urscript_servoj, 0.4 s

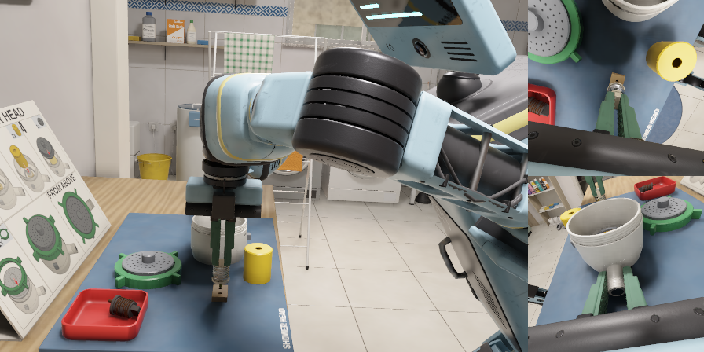R joints -65 135 80 91 154 -47 94, 533 -79 878, -10 90 -42, 99 11 -1, 21. L joints 147 32 -113 104 -71 77 -17, 499 138 929, 1 0 -100, -99 -12 -1, 7. Torso joints 345. Base. Camera 403 846 1254, 5 -96 -26, -100 -7 6
servoj([-1.1322, 2.3611, 1.3963, 1.5895, 2.6954, -0.8213, 1.6354]) # right
rq_move(205) # right
servoj([2.5683, 0.5508, -1.9669, 1.8164, -1.2344, 1.3395, -0.3034]) # left
rq_move(239) # left
set_torso([0.345])
set_base([0.000, 0.000, 0.0000])

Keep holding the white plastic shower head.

servoj([-1.1315, 2.3602, 1.3975, 1.5894, 2.6963, -0.8213, 1.6346]) # right
rq_move(255) # right
servoj([2.6548, 0.4372, -1.8896, 1.6710, -1.1010, 1.4553, -0.3258]) # left
rq_move(255) # left
set_torso([0.344])
